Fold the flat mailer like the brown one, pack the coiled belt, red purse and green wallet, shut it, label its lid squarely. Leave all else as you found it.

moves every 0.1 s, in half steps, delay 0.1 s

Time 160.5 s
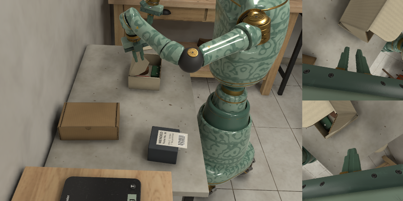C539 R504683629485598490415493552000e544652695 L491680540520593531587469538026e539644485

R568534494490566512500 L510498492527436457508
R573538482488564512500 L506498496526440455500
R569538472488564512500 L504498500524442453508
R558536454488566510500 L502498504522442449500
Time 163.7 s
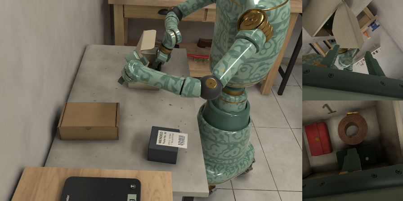C539 R505722588457590503507500600000e538674659 L491681541507533594443424531063e557665475

R480508503
R480508503500500504500
R486508504
hold
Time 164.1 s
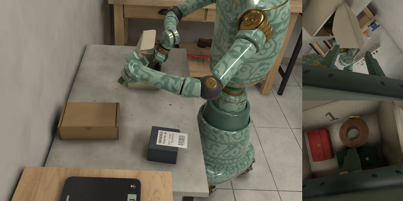C539 R502722588454589503506501600000e538674659 L491680541507533594443424531063e557665475

hold
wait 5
R498500504 L498500502
R502486504
R524448501500502496500
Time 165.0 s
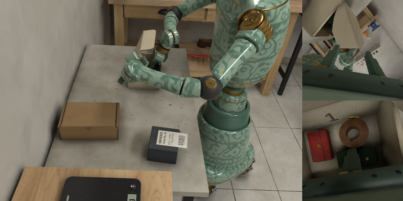C539 R502721589454589503507500600000e537673659 L490681541507533594443424531063e557665475

R548414502500500492500
R557408520498484490500
R557420544496466492500
R544446570494446498500 L500500502
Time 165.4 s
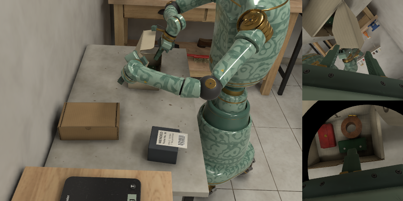C539 R513703593460591496494502600000e535666667 L490681541507533594443424531063e557665475

R529468583492430504510
R517476583490424512508
R508476572487424518510
R498474562487424522500
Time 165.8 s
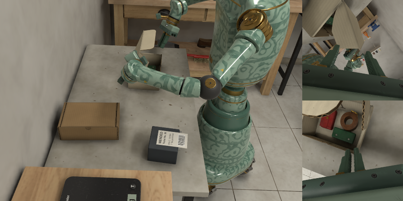C539 R517697611463587467442507582016e554664698 L490681542507533594443424531063e557665475

R492474556485426522514
R488472554480432513500
R480466551472446501510
R473466537467478475500
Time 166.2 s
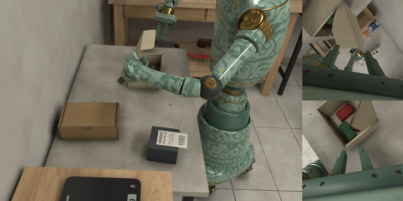C539 R514690623479577439410510543040e570652713 L491681541507533594443424531063e557665475

R471468519466508449507
R474474505470524435500
R478480497476532433507
R478480495478534433500
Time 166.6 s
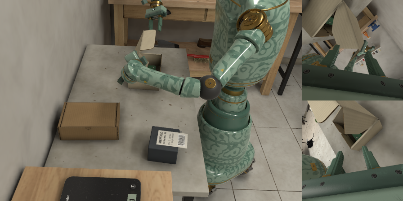C539 R508685626500565424432556547054e566652711 L490681541507533594443424531063e557665475

R478482493480536433504
R478484491480536433500
R476484487480536433503
R477486483482536435500
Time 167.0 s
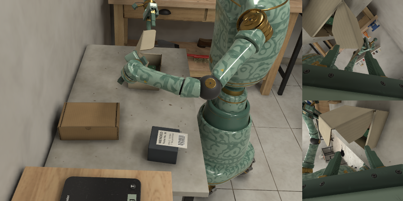C539 R503681624508549413485587548061e561653708 L490681542507533594443424531063e557665475

R479490479484538435500
R479492475486538435500
R479494473488536438500
R483494477490532448500e498516492
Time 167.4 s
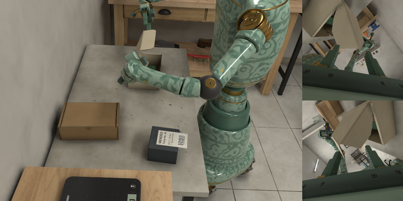C539 R498679618503536407541584534061e559655706 L490681541507533594443424531063e557665475

R487496484491524462503e502520494
R494498492495512480500
R498498498498504494500
hold
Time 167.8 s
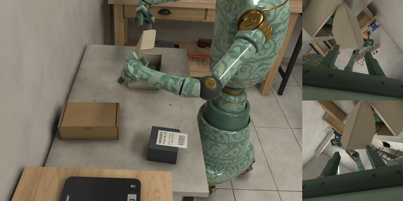C539 R496679616499532405560576525064e559657705 L490681541507533594443424531063e556665475

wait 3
R502500500
hold
L504498500
hold
hold
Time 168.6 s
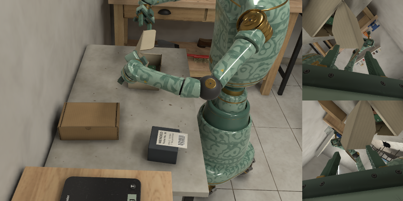C539 R496679616499532405559576525064e559657705 L491681541507533594443424531063e557665474

hold
R500500494500496500500 L501500516500506498500
R501500484500492500500 L503498532498512498500
R499500478500492500500 L501498540498512498500
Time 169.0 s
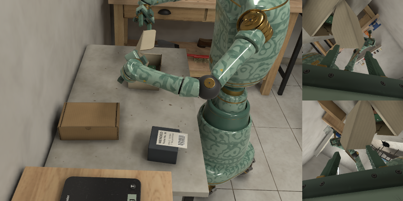C539 R496679615501532405559576527064e557658704 L491680545512534593444425534063e554665477

R499498474500490500500 L503498540500512498500
R499500470500488500500 L505502538500514498500
R501502466500488500500 L505504534500514500500
R503504470500490500500e481518471 L505504528500510500500
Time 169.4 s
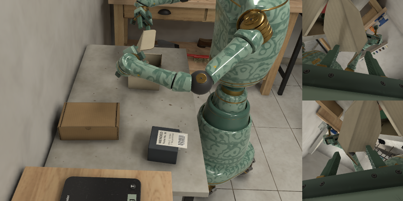C539 R495679608510532406556576532064e552660698 L491681554522533592447425540063e548665484

R505504476500492500500e487520474 L507504522500508500500e489508526
R505504482500494500500 L507502518500508500500e493512526
R502502488500496500500 L504502512e495510518
R500500492 L502502508500502500500
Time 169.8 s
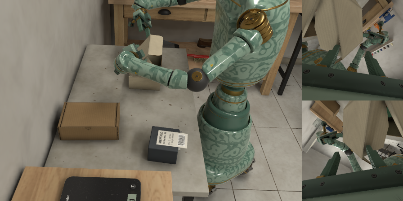C539 R496680605515533407555576535065e549662694 L492682557527534590449426543064e547666488

hold
hold
R504500500498498502500 L506500496502496502500
R508502508498496506500 L512502488504494506500
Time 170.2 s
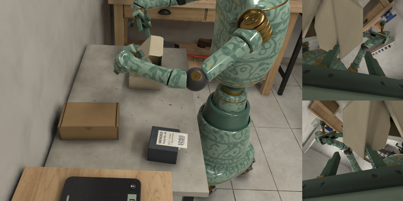C539 R496680605516533407554576536064e549662694 L493682557527534590450425543063e547667488

R516506507500498514500 L518506489504496514500
R522510503501500522500 L524510495501498520500
R524514501501500526500 L526514497501500524500
R526516497501500526500 L526516499503500526500
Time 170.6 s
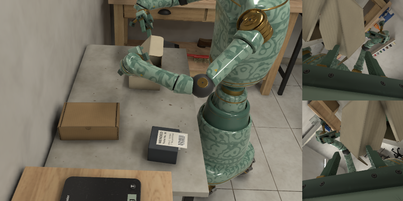C539 R500683605512535407542583537064e553663697 L497684555521536591460418542063e554671483

R522516495501502522500 L522514503501500524500
R516512493501500518500 L518512507501500518500
R512508490500500514500 L512510508502500512500
R508506488500500508500 L508506510502500508500
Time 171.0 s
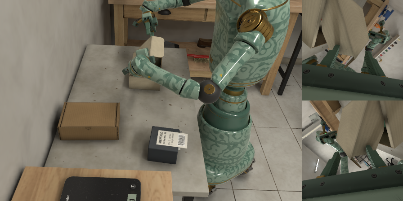C539 R504686604506538408529588538064e558665700 L501687556515538591473413541063e559675481

R504500490500500504500 L506502508500500504500
hold
hold
hold
R498504508503500534500 L510506494487502532500
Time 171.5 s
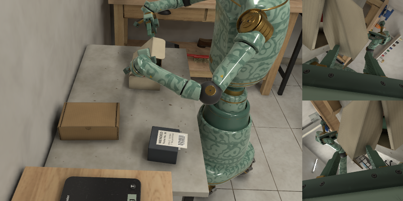C539 R504686603506538408527588538064e558666699 L502688557514539591475413542063e560676481

R491510518506498570510 L518510487468506559503
R465510517503488580500 L516496489450508544500
R436512508501476580517 L504482494435504518485
R427524483503460578500 L496480500424500505500e419416513
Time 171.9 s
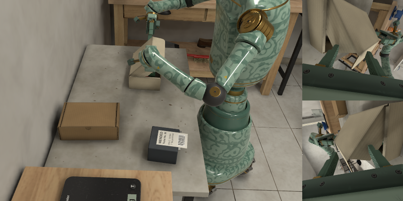C539 R499688606492540409480589541085e560671698 L505688555503566575502425566066e558668476

R433534456506448572500 L498480504422500501480e409408537
R450538440500448544500 L500482504428502498500e414406551
R462540433495452518511 L500482502434502494494e424406561
R476536433490458500500 L500486500448504486500
